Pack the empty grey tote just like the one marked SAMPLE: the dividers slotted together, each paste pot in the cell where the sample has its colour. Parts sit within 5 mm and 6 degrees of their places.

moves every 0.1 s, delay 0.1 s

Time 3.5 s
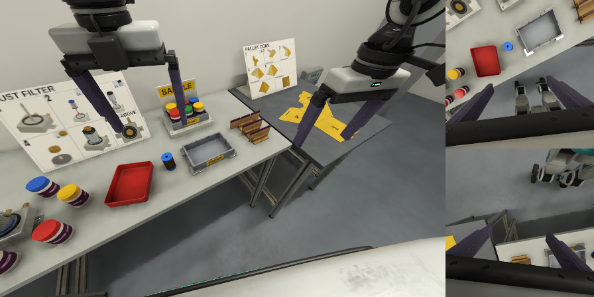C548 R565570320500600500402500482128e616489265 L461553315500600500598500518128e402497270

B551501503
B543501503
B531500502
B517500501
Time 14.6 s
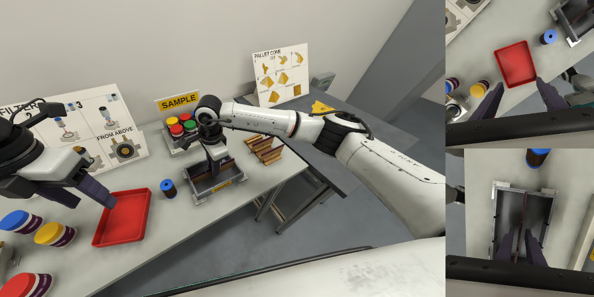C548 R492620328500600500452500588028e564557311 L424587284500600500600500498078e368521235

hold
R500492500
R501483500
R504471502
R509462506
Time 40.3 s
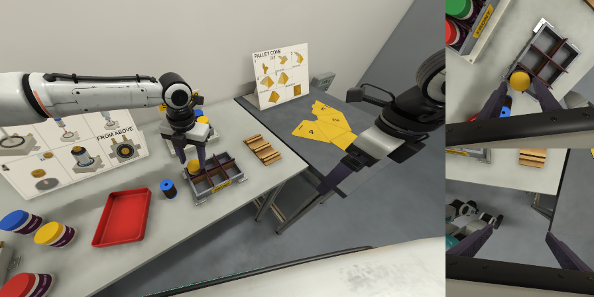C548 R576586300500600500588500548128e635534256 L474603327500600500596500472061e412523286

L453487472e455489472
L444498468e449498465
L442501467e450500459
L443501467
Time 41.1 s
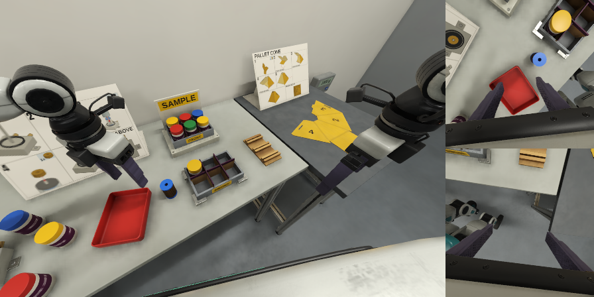C548 R576587300500600500588500548128e635534256 L431594302501600501596500472078e375521252

L443501467
L442501467
L442501467
L443502467
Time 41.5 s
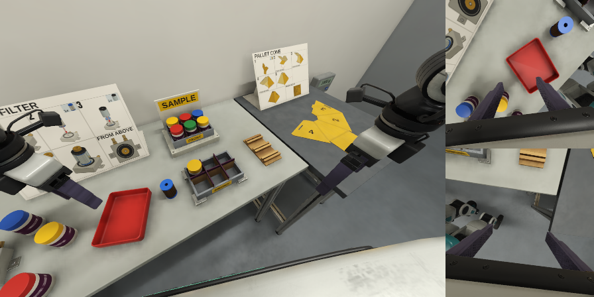C548 R576587300500600500588500548128e635534256 L406595288501600501596499472078e365528224

L447505469
L463518479
L481529489
L492527496
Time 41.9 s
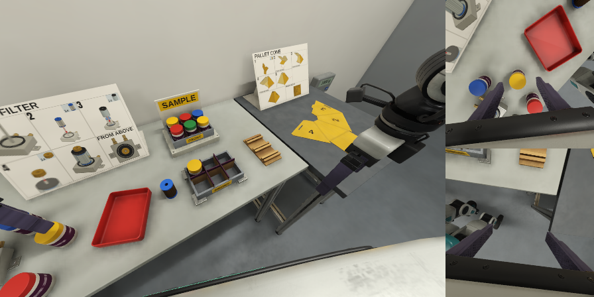C548 R576587300500600500588500548128e635534256 L385598276501600501596499472078e365536203

L497518498
L499508499
L500502500
hold
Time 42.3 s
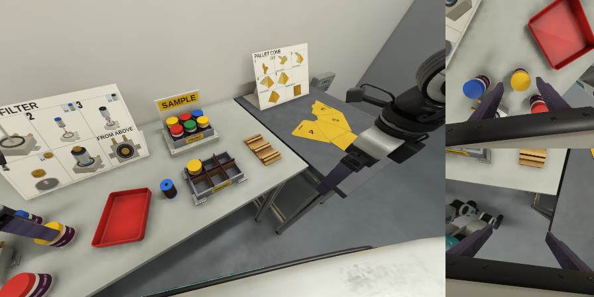C548 R576587300500600500588500548128e635534256 L383606274500600500596500472078e365536201

hold
L500508500
L501514500
L501515499
L501513499
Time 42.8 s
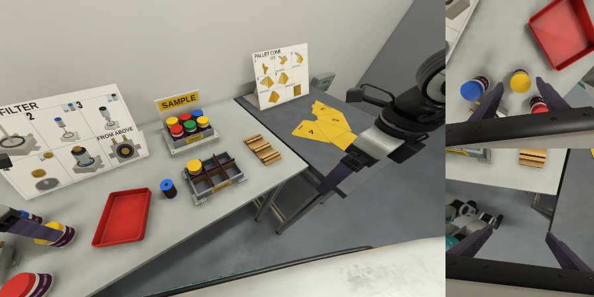C548 R576587300500600500588500548128e635534256 L383610275500600500596500472078e365536202

L501508499
hold
hold
L500500500500500500463
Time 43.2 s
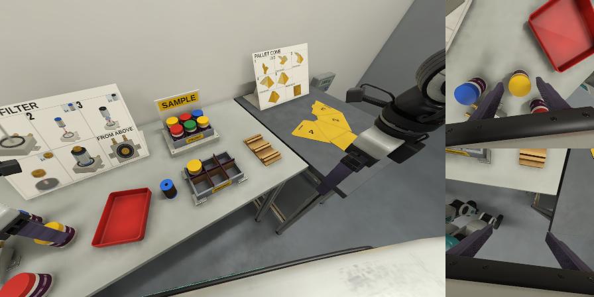C548 R576587300500600500588500548128e635534256 L383613274500600500596500472078e365536202

hold
hold
hold
hold
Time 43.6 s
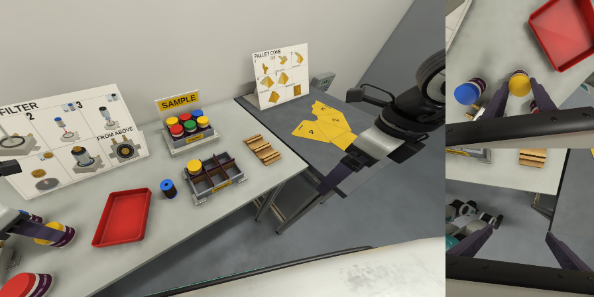C548 R576587300500600500588500548128e635534256 L383613274500600500596500472051e365536202

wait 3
L500491501
L500480501
L504465502
L511454504
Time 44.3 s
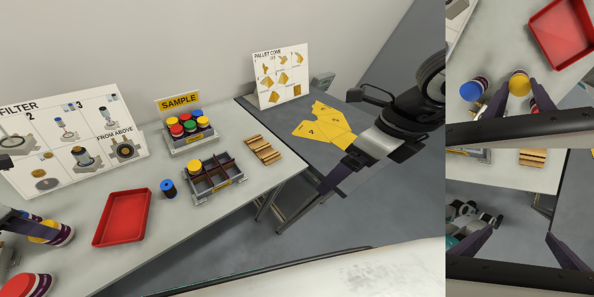C548 R576587300500600500588500548128e635534256 L384607274500600500596500472050e365536202

L528457513
Re500500501 L545468520e497482541
L555481524e500476551
L558490526e505474555
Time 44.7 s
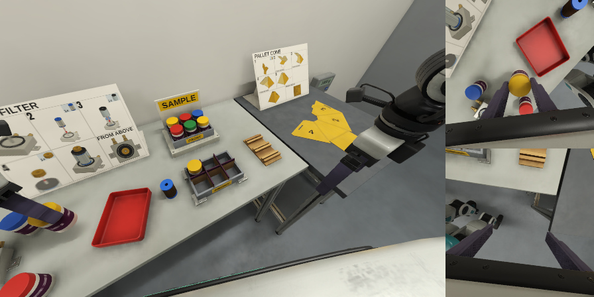C548 R576587300500600500588499548128e635534256 L398591281499600500596501472050e364532212

L560497525
L560499526
L560500526
L561500526e529483558
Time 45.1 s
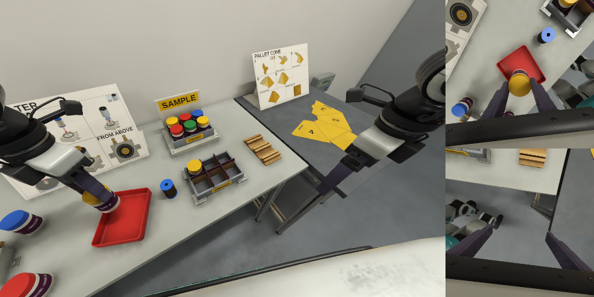C548 R576587300501600500588499548128e635534256 L424589292499600500596501472050e369521238

L560500527e535483555
L560500527
L560500527
L561500527
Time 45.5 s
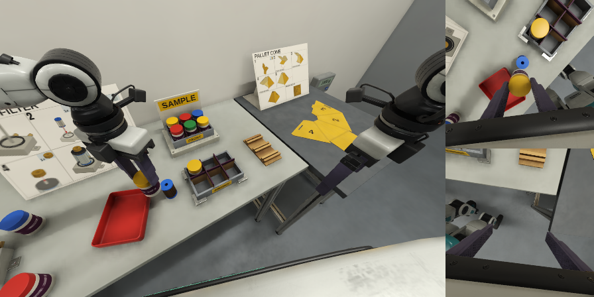C548 R576587300501600500588499548128e635534256 L450589303499600499596501472050e384514263

L561500527e551497539
L560500527e553498533
L560500527e555501528
L560501527e557505524
